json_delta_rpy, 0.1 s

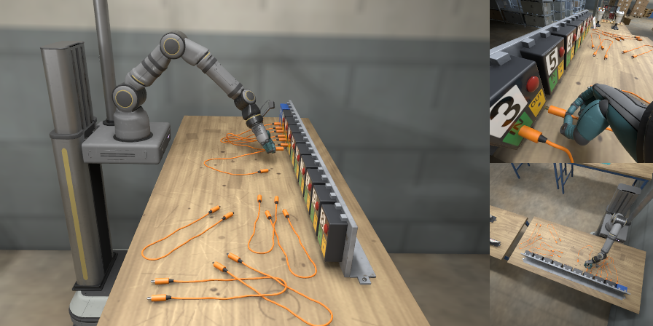R 600 -125 897, 58 15 -80, -8 -97 -24, 0, tips 14 29 91, 16 44 92, 6 37 56. Base. Camera 447 -1447 1422, 3 92 -40, 100 -2 3

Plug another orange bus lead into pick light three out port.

{"arm": {"position": {"x": 2.8, "y": -0.4, "z": 0.2}, "grip": 0.01}}
